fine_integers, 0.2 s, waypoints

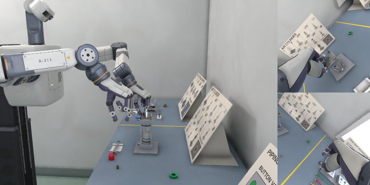R 501 -370 273, 0 0 -100, 98 17 0, 12, tips 15 28 124, 16 66 126, 7 44 74, -10 40 66, -22 39 60. L 538 23 175, 1 0 -100, -97 24 -1, 0, tips 16 -36 124, 16 -56 125, 7 -45 63, -10 -43 56, -22 -42 51. Base. Camera 629 -1146 517, -9 98 -20, 100 9 -1
50053,-36996,27271,-20153,-24032,18,1192,1515,2784,12422,1552,6590,12558,654,4364,7375,-1027,4030,6555,-2153,3895,5969,53830,2313,17473,-19395,24658,-64,0,1553,-3581,12383,1623,-5594,12536,663,-4528,6261,-1043,-4338,5573,-2200,-4158,5111,0,0,0

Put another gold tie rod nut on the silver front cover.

50059,-37005,27298,-20154,-24037,17,1199,1498,2768,12423,1544,6575,12554,646,4312,7327,-1029,4028,6567,-2124,3899,5975,53770,2231,17573,-19633,24514,63,9,1653,-3832,12283,1673,-5294,12436,661,-4525,6245,-1018,-4286,5573,-2157,-4158,5128,1,9,1
